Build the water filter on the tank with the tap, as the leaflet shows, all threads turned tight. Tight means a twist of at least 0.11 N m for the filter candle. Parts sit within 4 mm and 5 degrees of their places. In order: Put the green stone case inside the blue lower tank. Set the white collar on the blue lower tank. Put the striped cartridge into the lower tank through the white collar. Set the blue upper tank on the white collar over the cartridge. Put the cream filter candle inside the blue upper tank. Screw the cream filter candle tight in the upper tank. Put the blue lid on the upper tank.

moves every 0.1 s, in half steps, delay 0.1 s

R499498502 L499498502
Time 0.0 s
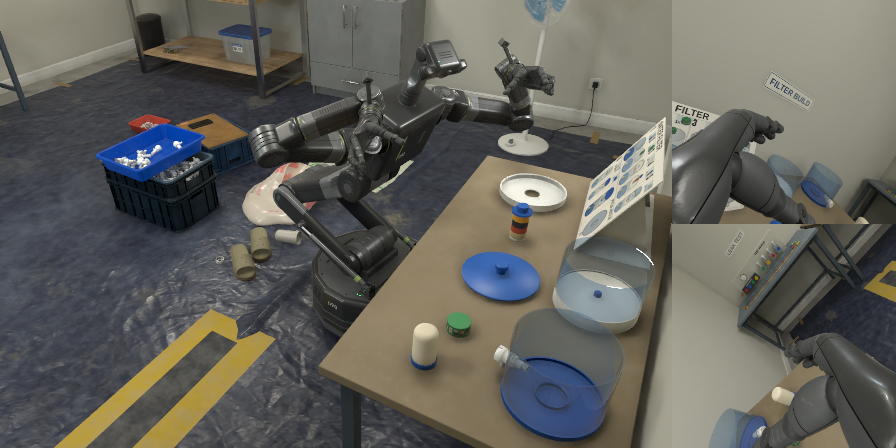C534 R528648543552515416416522451096t515488623i521606624m504606625r487607622l472604602e454664588 L640644633455518412421537548096t515512623i521394624m504394625r487393622l472396602e672707728

R498492504 L498492504
R496482505e494480508 L496480505498500499500e495484507
R493468506498500499500e489460515 L495466507e487468514
R492456508e487440516 L492454508e481456520
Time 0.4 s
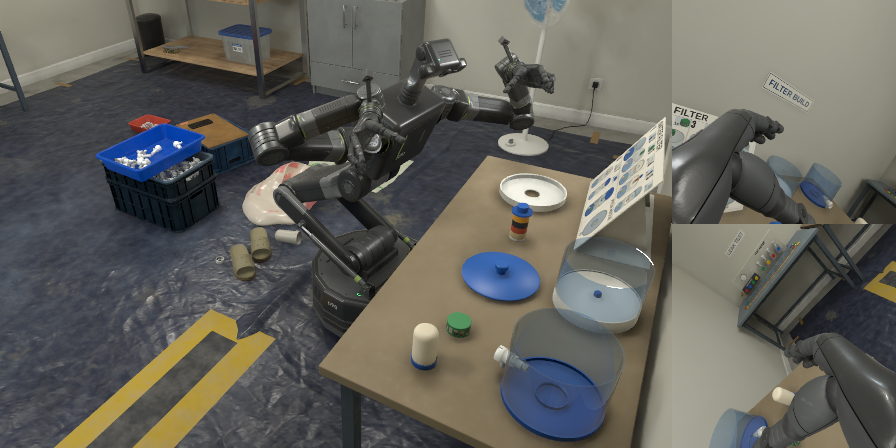C534 R527644544553515416416523451096t515488623i521606624m504606625r487607622l472604602e453660590 L640641634455517412421538548096t515512623i521394624m504394625r487393622l472396602e671703728

R495450507498500499500e489428515 L495450507501500498500e479450519
R498442504e491422516 L498444504e480444515
R501446503e492424514 L501446503500500500500e483448514
R501452503e493432512 L500452500e481452514
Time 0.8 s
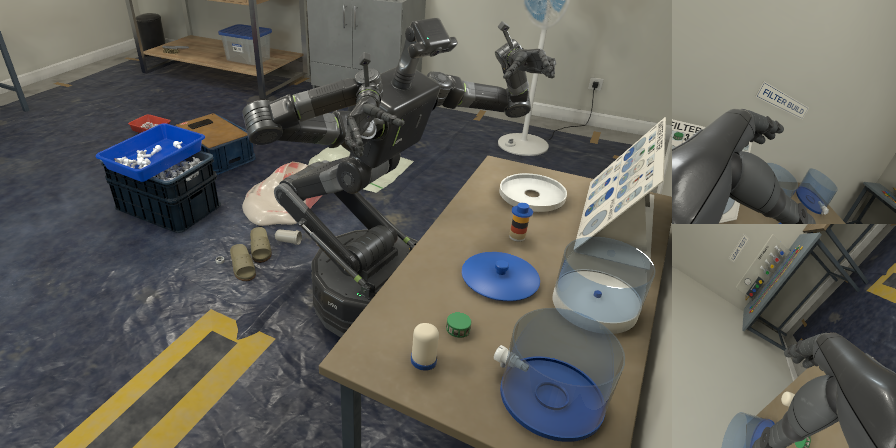C534 R526635544552514416416522451096t515488623i521606624m504606625r487607622l472604602e451648592 L639631635455518412421538548096t515512623i521394624m504394625r487393622l472396602e668694731

R499456502e492438508 L500458500e481456514
R499454502e492436508 L499456502e481456514
R499456502e494434508 L499456502e483454514
R499454502e494434508 L501456503e484454513
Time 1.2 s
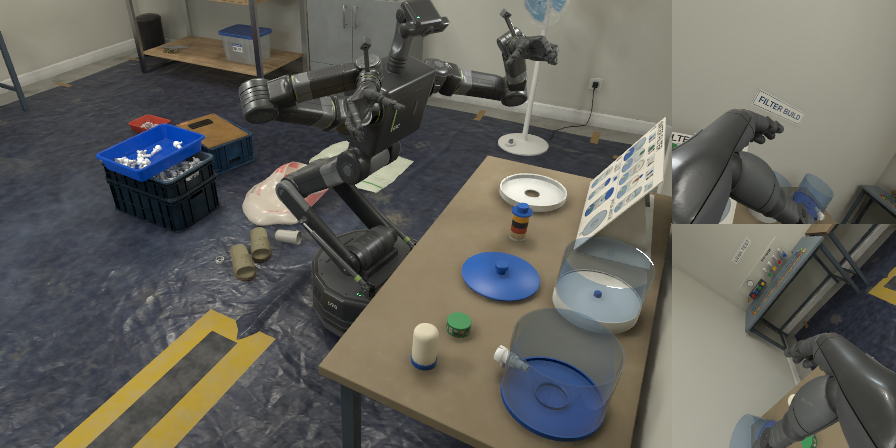C534 R526625544552514416416522451096t515488623i521606624m504606625r487607622l472604602e450634594 L639621634455518412421539548096t515512623i521394624m504394625r487393622l472396602e664684734

R502456501e496436509 L502456501e484454513
R502458501e497438507 L500458500e484456511
R502460501e497440507 L502462501e484456511
R502460501e497442507 L502462501e487458510
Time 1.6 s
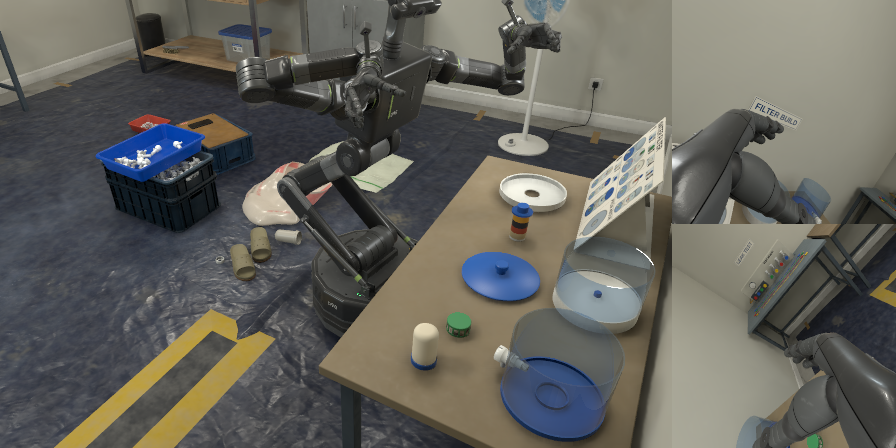C534 R527616544552514416416523451096t515488623i521606624m504606625r487607622l472604602e449617597 L639612634455518412421538548096t515512623i521394624m504394625r487393622l472396602e660673737

R502460501e498444506 L502462501e488458508
R501460498e498444506 L503460499e489458506
R503460499502500501500e499442506 L503460499e489456506
R503462499e499442506 L503462499e489458506
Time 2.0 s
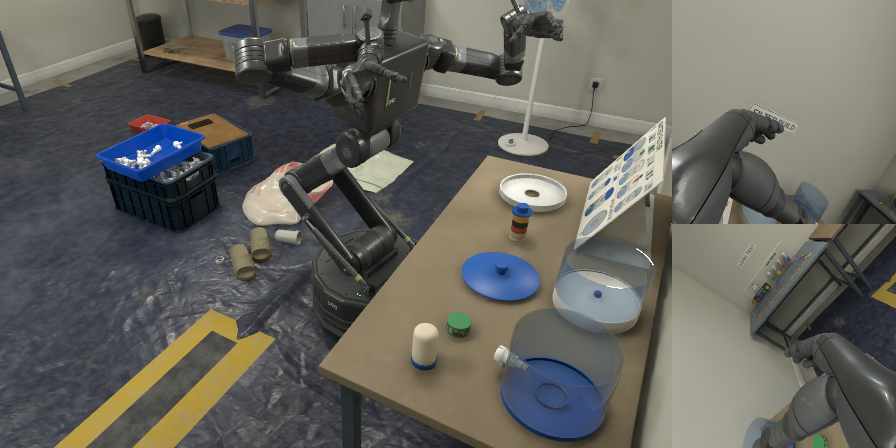C534 R527608544552514416416523451096t515488623i521606624m504606625r487607622l472604602e449605598 L639604634455518412421538548096t515512623i521394624m504394625r487393622l472396602e658664739

R503464499e499444506 L503466499501500503500e488460508
R503468499e498446504 L503472499e487462510
R504480500e502458501 L503482499e489472510
Re502478501 Le493486506
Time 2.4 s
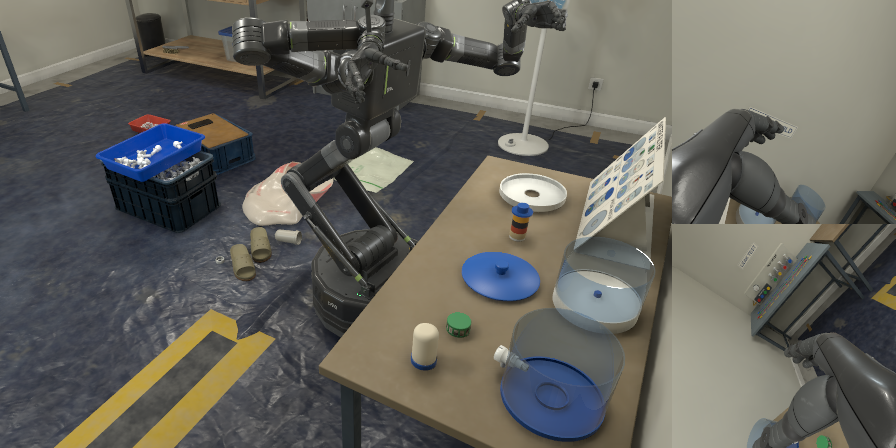C534 R527601544552514416416523451096t515488623i521606624m504606625r487607622l472604602e449594599 L640598634455518412421537548096t515512623i521394624m504394625r487393622l472396602e655656741

L504500500
L503498499
hold
R500496500
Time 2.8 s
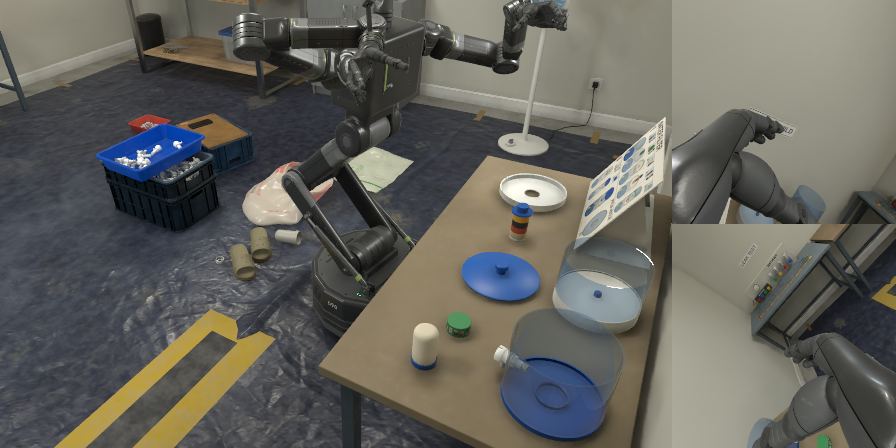C534 R528602544552515416416523451096t515488623i521606624m504606625r487607622l472604602e449594599 L640598633455518412421537548096t515512623i521394624m504394625r487393622l472396602e655656741

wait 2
Li501500500r500508501l500501501
Li502500500m501500500r500538496l502520507
Lm502500500r502562471l505552498
Li502500500r502552451l507562471
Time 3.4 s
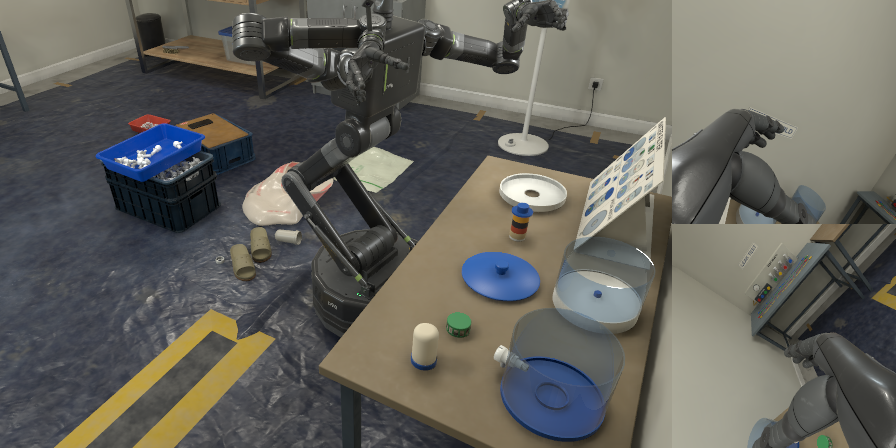C534 R528602543552515416416523451096t515488623i521606624m504606625r487607622l472604602e449594599 L640598633455518412421537548096t515512623i523395624m505394625r487421621l473409608e655656741

Lr503525452l505539452
Ll502512464
Ll500499484
hold
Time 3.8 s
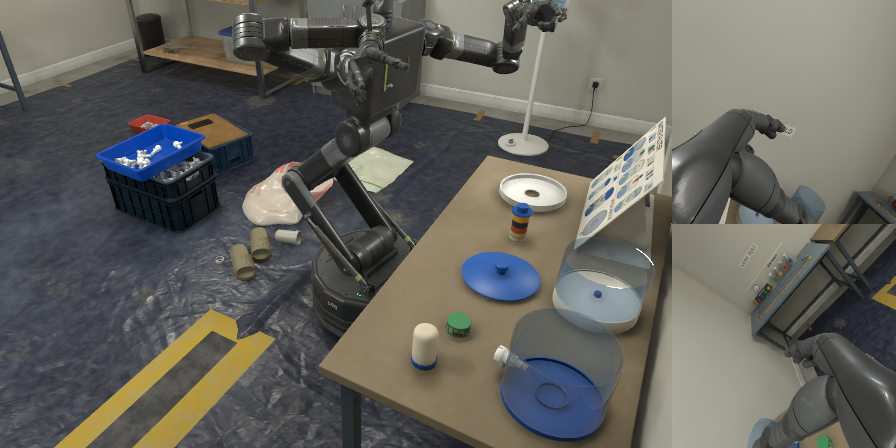C534 R528602543552515416416523451096t515488623i521606624m504606625r487607622l472604602e449594599 L640598633455518412421537548096t515512623i524395624m506394625r490460568l479461563e655656741

Lr500499499l500499497 B501499499
Ll500500498 B505495496
B510489492
R501500494502500501500 B515482488
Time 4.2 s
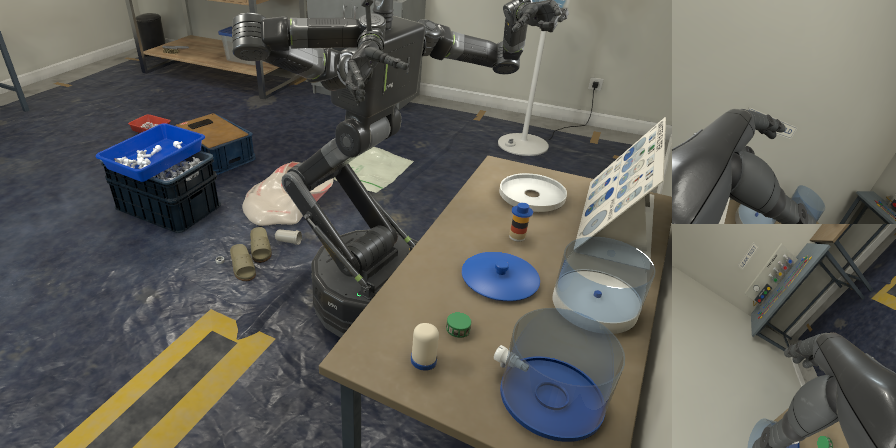C534 R526601543552514416415522452096t515488623i521606624m504606625r487607622l472604602e448594597 L640598632454517413421538549096t515512623i524395624m506394625r490460566l478461560e656656736

B519476483
B523471479
B528466476
B532461473
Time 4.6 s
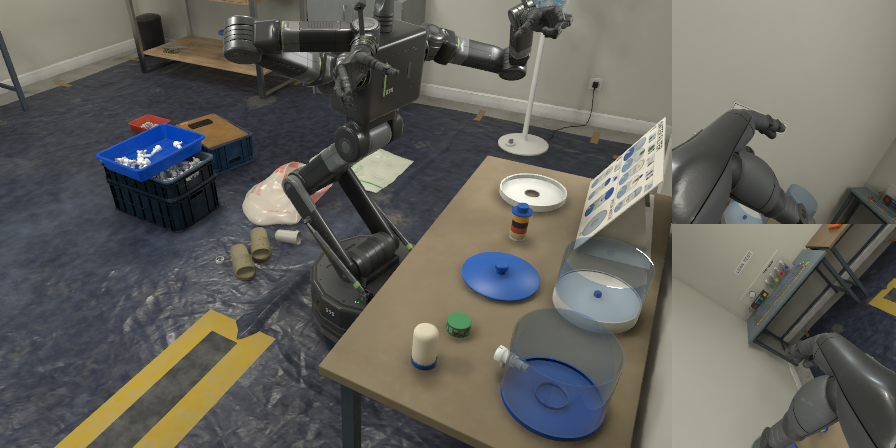C534 R517601528547515413413523457096t515488623i521606624m504606625r487607622l472604602e441593586 L635598611450517415424537553096t515512623i524395624m506394625r490459566l478461560e658656713

B534457470
B537453467
B540450465
B542448464
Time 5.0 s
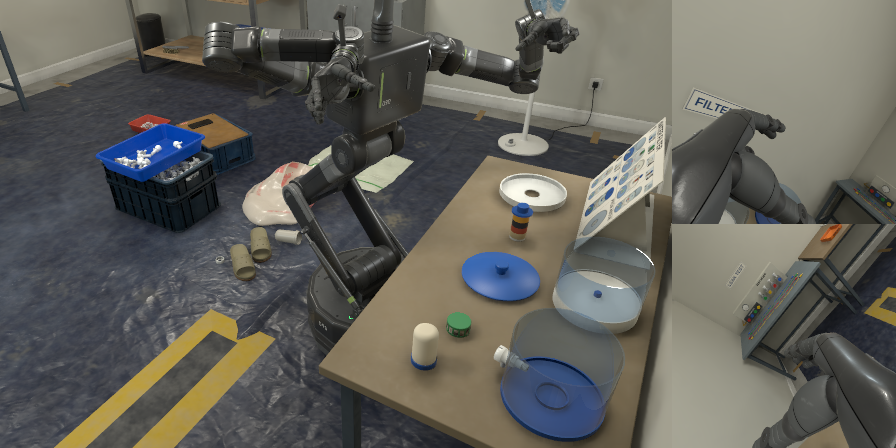C534 R503601509540515409409522464096t515488623i521606624m504606625r487607622l472604602e433593575 L627598582443517420428537559096t515512623i524395624m506394625r490459566l478461560e658656685

B543446462
B543446462
B544445461
B544445462
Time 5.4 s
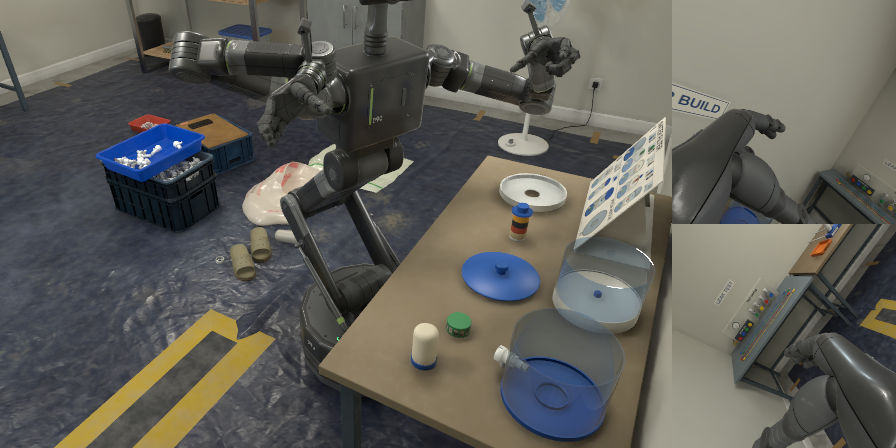C534 R477602480528515405406523476096t515488623i521606624m504606625r487607622l472604602e414593553 L609598537433518428437537568096t515512623i524395624m506394625r490459566l478461560e652656630

B543446462
B541448463
B539450465
R501496507 B538453467
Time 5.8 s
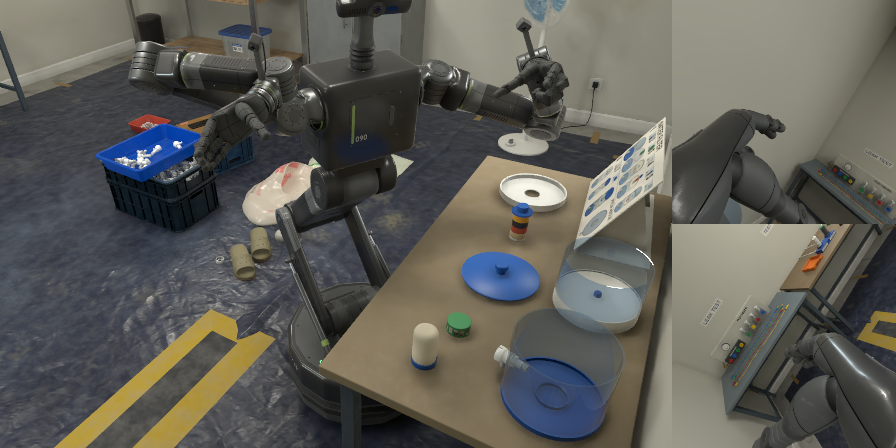C534 R454602460518516403404523486096t515488623i521606624m504606625r487607622l472604602e401593541 L591598503426518435444537574096t515512623i524395624m506394625r490459566l478461560e645656598

B535457470
B532461472
B528466476
B524470479
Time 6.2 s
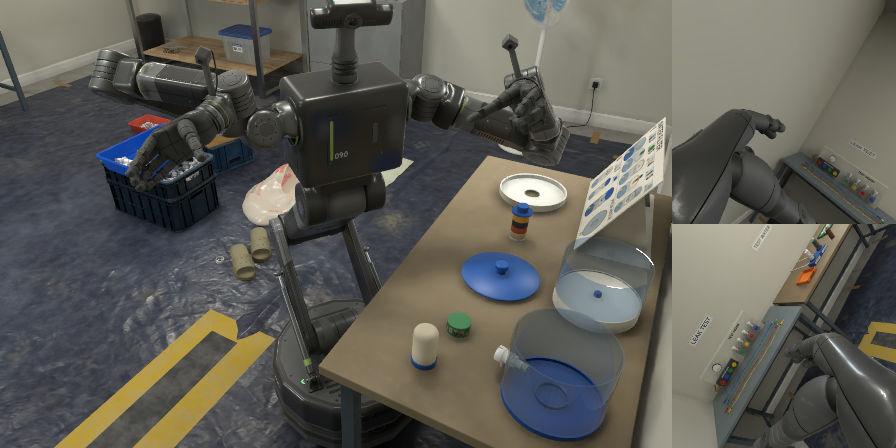C534 R428602443508515402403523496096t515488623i521606624m504606625r487607622l472604602e383593528 L569598470420518443452537580096t515512623i524395624m506394625r490459566l478461560e631656556

B520475483
B515482487
B511488491
B506494495
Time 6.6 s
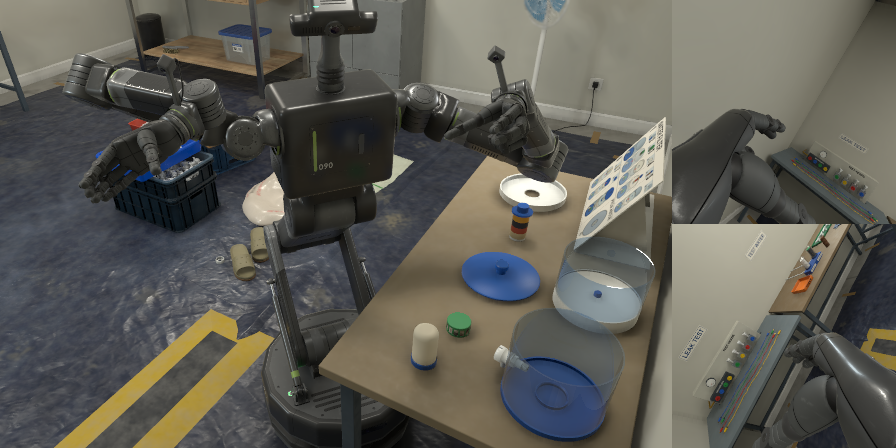C534 R415602435503515401403523501096t515488623i521606624m504606625r487607622l472604602e375593523 L557598456417518447456537582096t515512623i524395624m506394625r490459566l478461560e625656541

hold
hold
hold
hold
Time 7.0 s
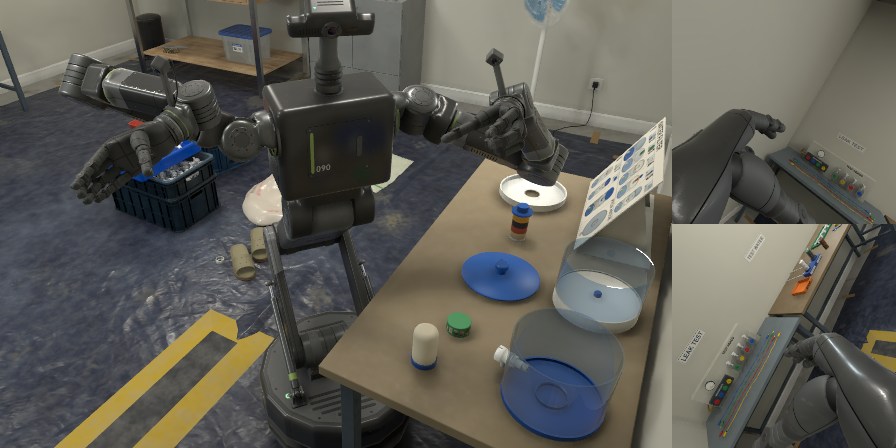C534 R415601436502515401403522501096t515488623i521606624m504606625r487607622l472604602e375593523 L557598456417517447456537582096t515512623i524395624m506394625r490459566l478461560e625656540

hold
hold
hold
hold
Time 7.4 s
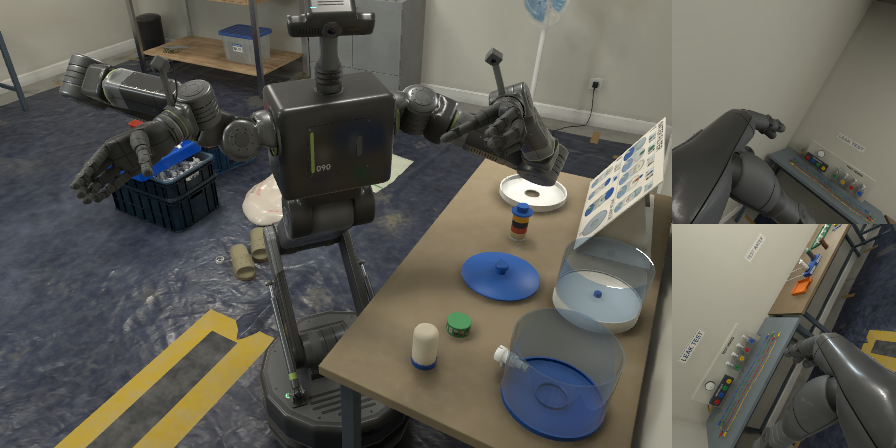C534 R414602435502515401403523501096t515488623i521606624m504606625r487607622l472604602e375593523 L557598455417518448456537582096t515512623i524395624m506394625r490459566l478461560e625656540

L503510503499502497500t500497501i500506501m500503500
L504524506499504493500t500492501i500511501m500508500
L507548509498506484500t500488501i500507500m500512500
L510568513500510476500t500494500i500505500m500510500
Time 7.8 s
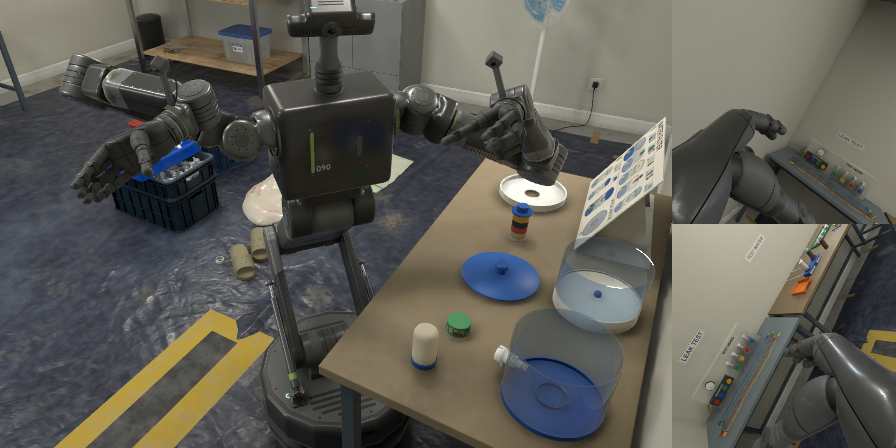C534 R414602435502515401403523501096t515488623i521606624m504606625r487607622l472604602e375593523 L557600456416519449458539582094t515509624i524401626m506397625r490459566l478461560e625657542

L510588517500512470500t500496500i500503500m500505500
L511600520500512465500t500495501i500505501m500502500
L511606520502512464500t500483501i499510501m500507500r500500498l501500498
L512604518505512463500t500495500i500502500m500502500r500501500l501500500
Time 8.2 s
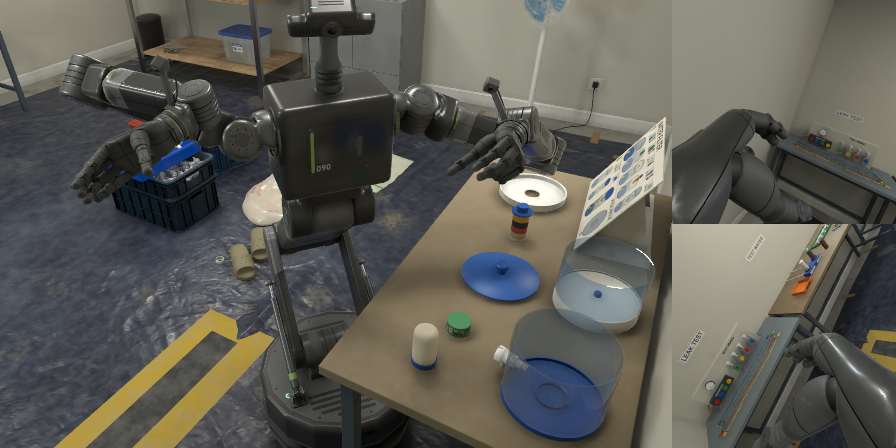C534 R414602435502515401403523501096t515488623i521606624m504606625r487607622l472604602e375593523 L559618460419536455473546585078t515500625i524407626m506407625r490459566l478461560e629657556

L509602519508510462500t500489500i500505500m500506500r500500498l500499498
L509602519510508461500t500508499i500495499m501497500r500500501l500500501
L509602519512508462500
L507600518514506462500m500496500
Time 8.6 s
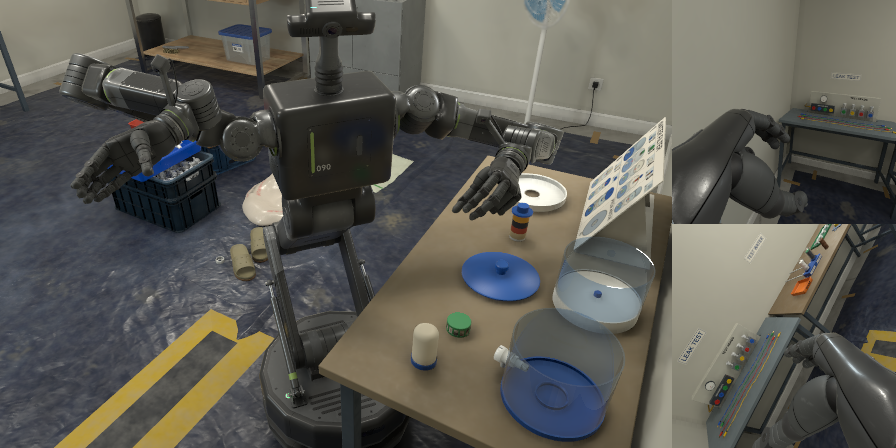C534 R414602435502515401403523501096t515488623i521606624m504606625r487607622l472604602e375593523 L561641464428559462492547588062t515490625i524413626m506412625r490460565l479461558e631655566

L507600518516504463500
L508600517518502464500
L508600517520502465500
L506596516520500465500
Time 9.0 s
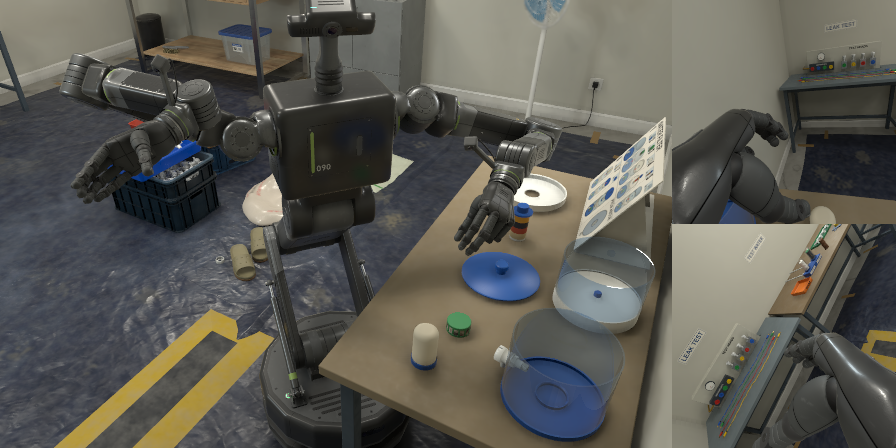C534 R414601436502515401403523501096t515488623i521606624m504606625r487607622l472604602e375593523 L564663468445579472506537593075t515498624i523408625m506408625r490460566l479461559e631655569

L506594516521498466500
L506596516523496466500
L504594515522494468500
L505594513524494469500
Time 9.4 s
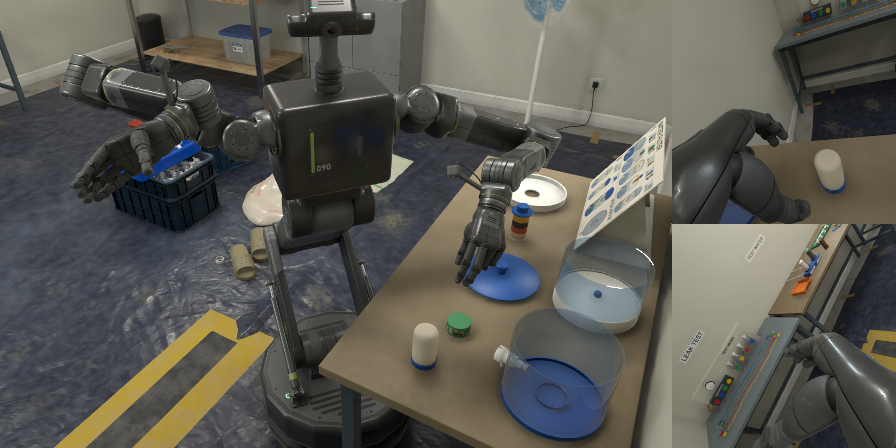C534 R414602436502515401403523501096t515488623i521606624m504606625r487607622l472604602e375593523 L566687473470594487512518598075t515498624i523408625m506408625r490460566l479461560e629660565

L505592513526494470500
L505590513525492472500
L505582513522492475500
L504568511520492478500
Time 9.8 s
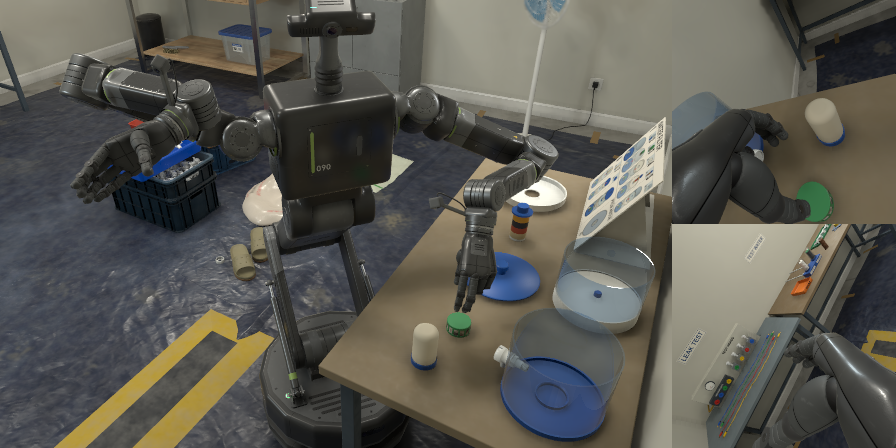C534 R414602435502515401403523501096t515488623i521606624m504606625r487607622l472604602e375593523 L568704476488599501510500600075t515498624i523408625m506408625r490460566l479461560e626666560

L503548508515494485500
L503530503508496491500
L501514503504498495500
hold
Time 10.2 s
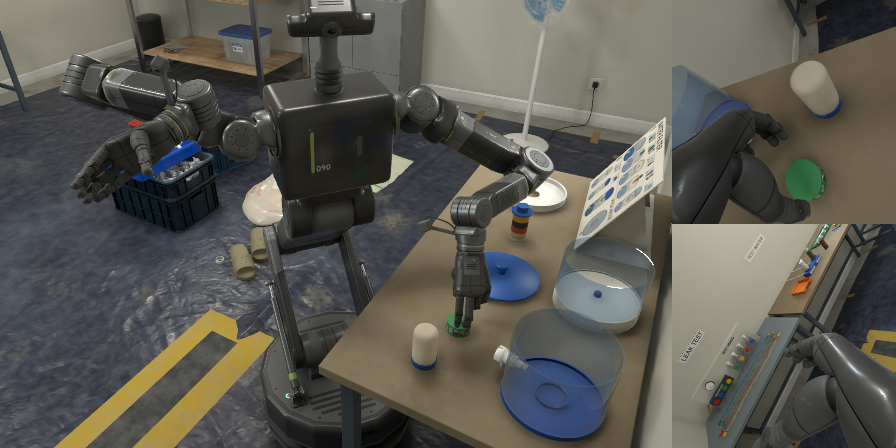C534 R414602435502515401403523501096t515488623i521606624m504606625r487607622l472604602e375593523 L569715478499599511505489599075t515498624i523408625m506408625r490460566l479461560e623671556

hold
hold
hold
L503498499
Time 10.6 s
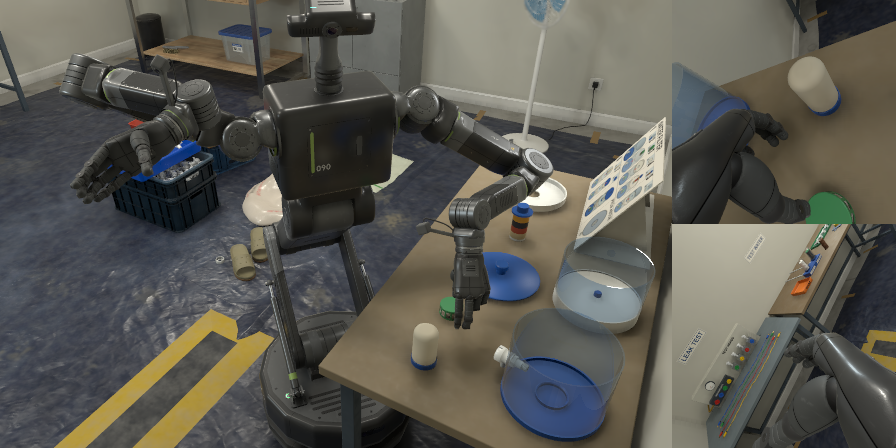C534 R414602435502515401403523501096t515488623i521606624m504606625r487607622l472604602e375593523 L568716478500599512504488599075t515498624i523408625m506408625r490460566l479461560e623671555

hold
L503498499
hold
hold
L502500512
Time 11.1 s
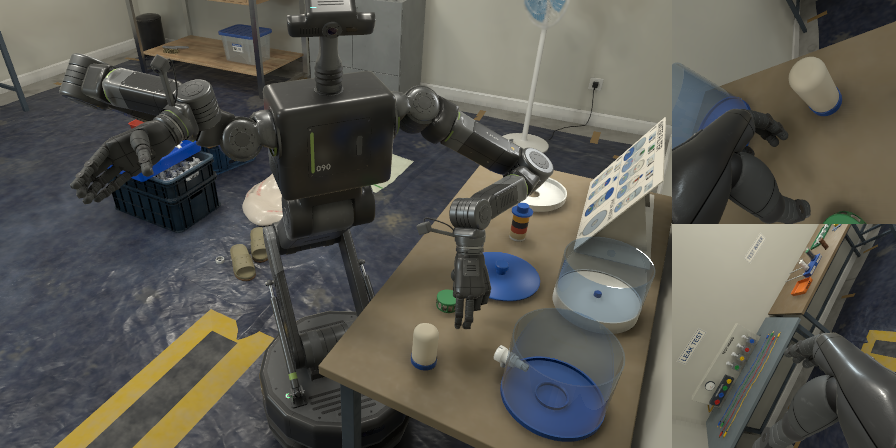C534 R414602435502515401403523501096t515488623i521606624m504606625r487607622l472604602e375593523 L569715478500599512504488599075t515498624i523408625m506408625r490460566l479461560e623671555

L502500525498500499500
L503498549
L505498570
L505498580
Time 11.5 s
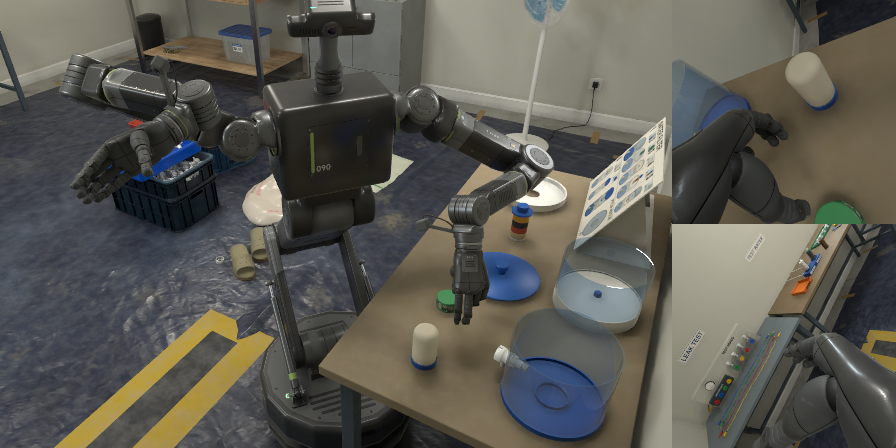C534 R414602435502515401403523501096t515488623i521606624m504606625r487607622l472604602e375593523 L569715485501599511504489599075t515498624i523408625m506408625r490460566l479461560e626668563

L505498579
L503498558
L501500538502500501500
L502500516
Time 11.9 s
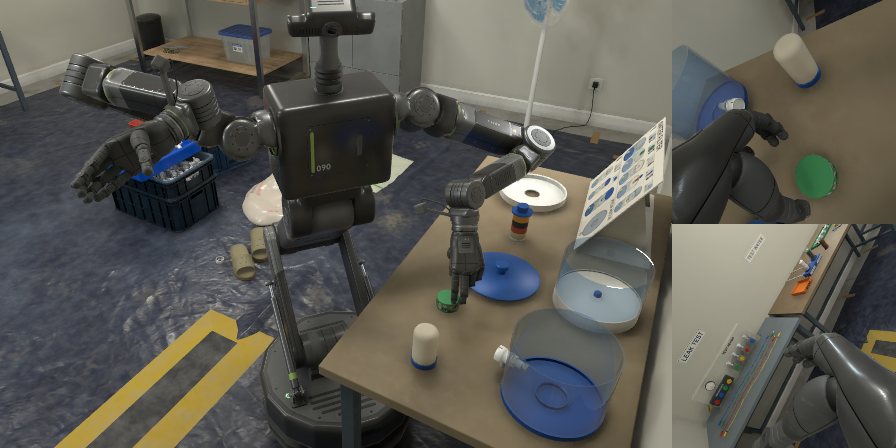C534 R414601436502515401403523501096t515488623i521606624m504606625r487607622l472604602e375593523 L570715500501599511504489599075t515498624i523408625m506408625r490460566l479461560e629661573

hold
hold
hold
hold
L496506498
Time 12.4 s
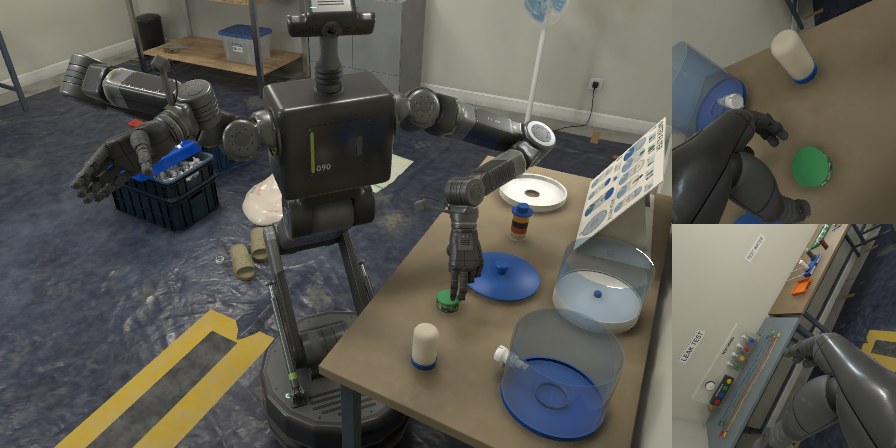C534 R414602436502515401403523501096t515488623i521606624m504606625r487607622l472604602e375593523 L570715501500599512504488599075t515498624i523408625m506408625r490460566l479461560e629661574

L491516496
L489530495503500499500
L491542496
L494548498
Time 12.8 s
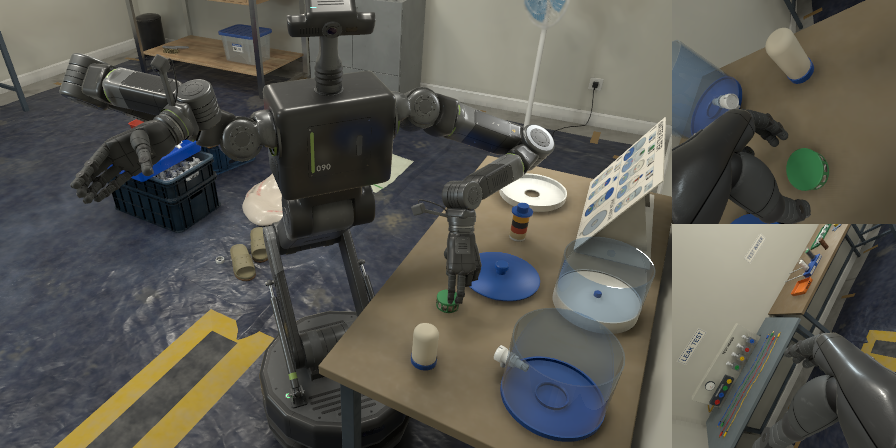C534 R414601436502515401403523501096t515488623i521606624m504606625r487607622l472604602e375593523 L569718500501599512504488599075t515498624i523408625m506408625r490460566l479461560e628664573

L498546499
L500534500
L500522500
L500510500
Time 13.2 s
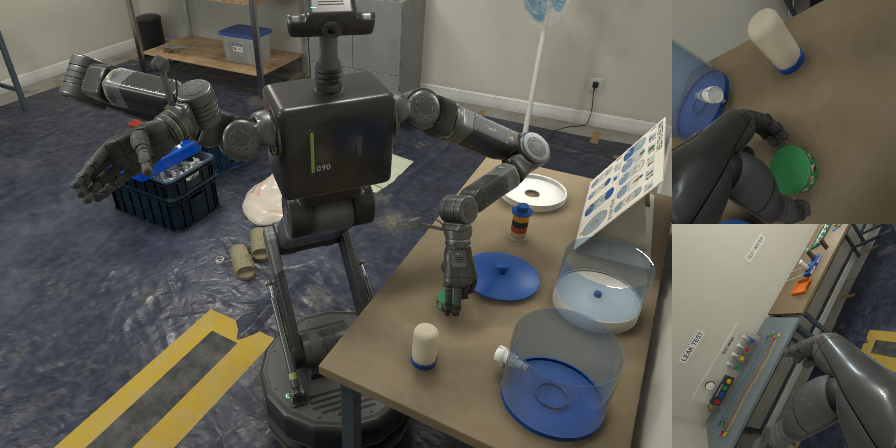C534 R414601436502515401403523501096t515488623i521606624m504606625r487607622l472604602e375593523 L568728500501599513504487599075t515498624i523408625m506408625r490460566l479461560e626668573

hold
L501500498
Lt500496500i500504500m500503500
Lt500491500i500509500m500508500
Lt500487500i500513500m500512500
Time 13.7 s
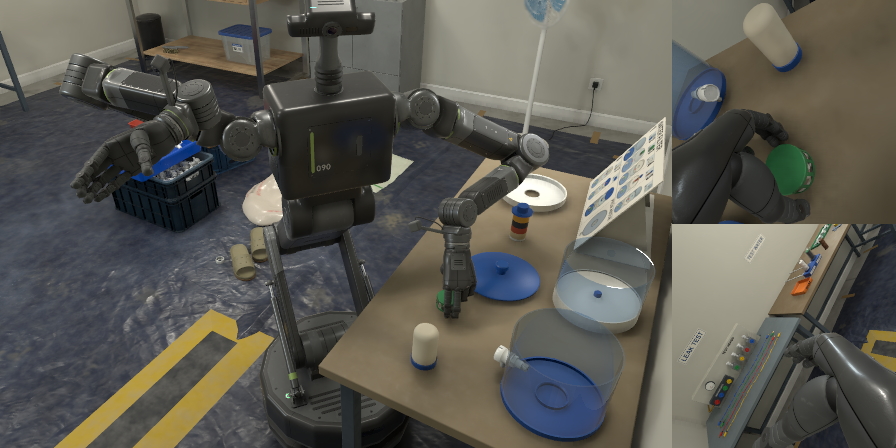C534 R414601436502515401403523501096t515488623i521606624m504606625r487607622l472604602e375593523 L568729500501599513504487599067t515494624i523412625m506411625r490460566l479461560e625669573

Lt500488500i500512500m500512500
Lt500496500i500502500m500502500
Lt501483498i499507499m500505498r500500498l500500498
Lt502466492i499515498m500513496r500500497
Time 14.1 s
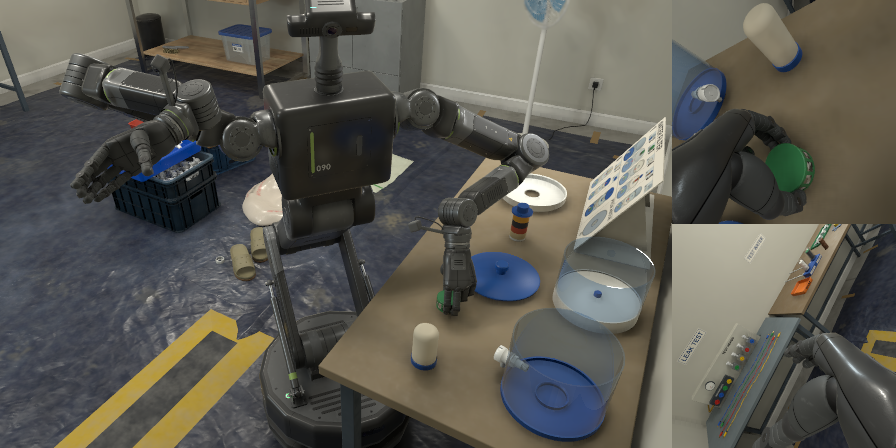C534 R414601436502515401403523501096t515488623i521606624m504606625r487607622l472604602e375593523 L568729500501599513504487599052t515487624i524420625m506419625r490460566l479461559e625669573

Lt504458487i498521496m500519494l501500497
Lt504460487i498522496r500500497
L503492499t504457485i498527494m499524493r500500497l501499497
L503482499r500500497
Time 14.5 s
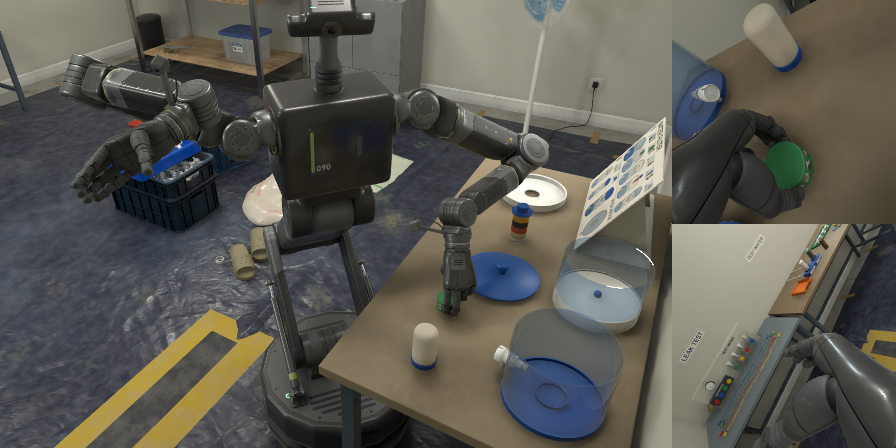C534 R414602436502515401403523501096t515488623i521606624m504606625r487607622l472604602e375593523 L568729500501599513504487599048t515483624i524420625m506420625r490460562l479461556e625669573

L501468498t504461487i498524495m500522494r500500497l500500498
L500456500t503465490i498519497m500517496r500500497l500500498
L500446500t502472493i498515497m500513497l500500498
L500444500t502479496i498512499m500511498r500499498l500499498
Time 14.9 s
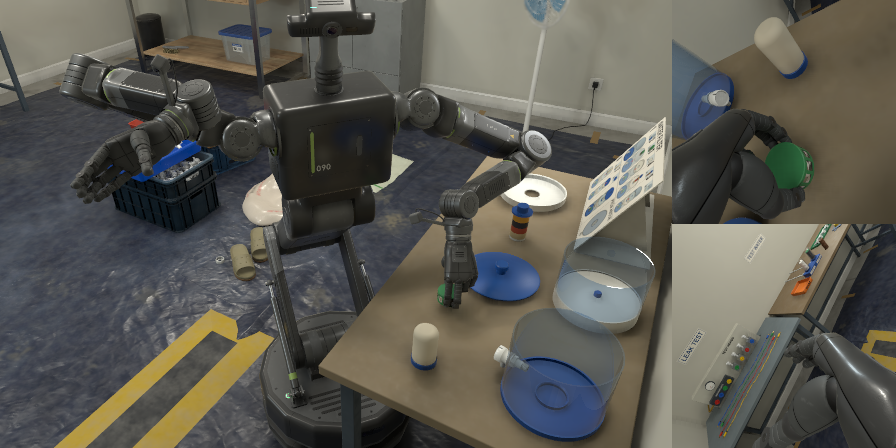C534 R414601436502515401403523501096t515488623i521606624m504606625r487607622l472604602e375593523 L568722500501599513504487599048t515484625i525421625m506421625r491460559l479460553e627666572

L501456498t502483497i498511499m500509498
L501474498t502485498i499510499m500508499r499499499l500499499
L501486498t501482497i499512498m500509498r499499499l500499499
Lt502474494i498515497m500513497
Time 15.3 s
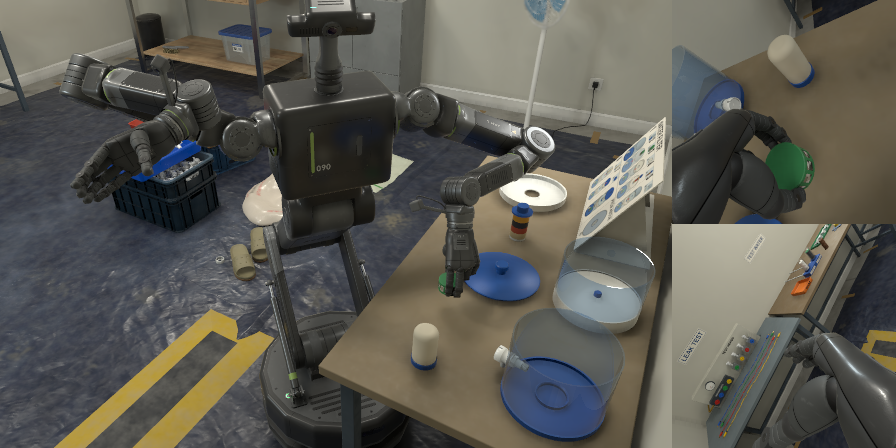C534 R414602436502515401403523501096t515488623i521606624m504606625r487607622l472604602e375593523 L568714500501599513504487599049t516485625i524421626m506421625r490459557l478459551e628663571

Lt503463490i498520496m500517495r500498499
Lt503461488i498521496m500519495
Lt503460487i498522495m500519494
L504496495t503462488
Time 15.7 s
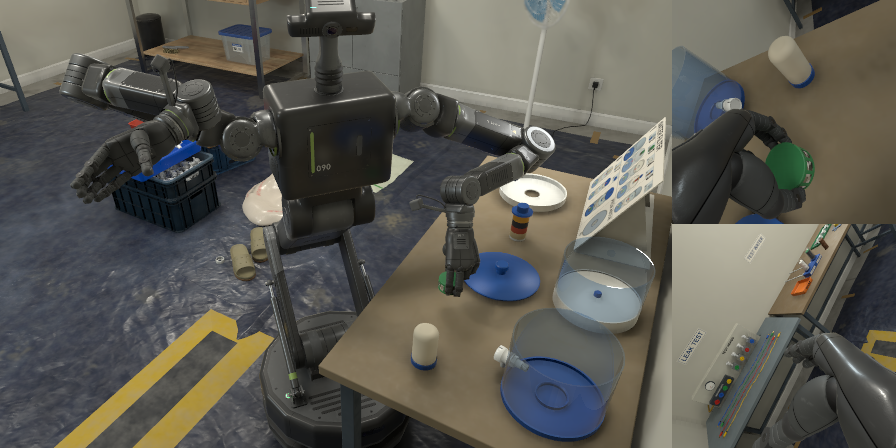C534 R414602436502515401403523501096t515488623i521606624m504606625r487607622l472604602e375593523 L568714500501599513504487599048t516485624i524421625m506421625r490457556l478459551e628663571

L507490488500498500500t503465490i497520496m500517495
L516478474500496500500t502469492i498517497m500515496
L525466458500496500500t502474494i498515498m500513497
L534452441500494500500t501478496i498513498m500511498
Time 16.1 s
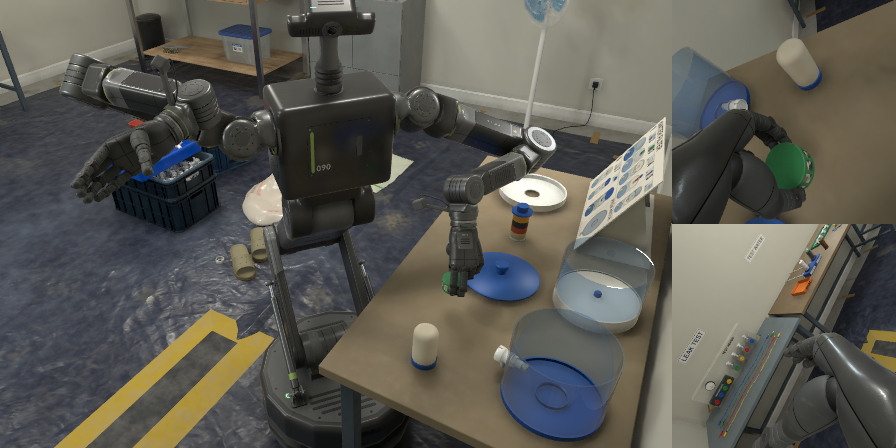C534 R414601436502515401403523501096t515488623i521606624m504606625r487607622l472604602e375593523 L571710495501599513502487599048t516485624i524421625m506421625r490457556l478459551e628662568

L542442429500492500500t501480496i498512498m500510498
L547436422499492502500t501481497m500509498
L547434422499492502500t501480496m500510497
L547434420498492499500t502471493i498516497m500514496
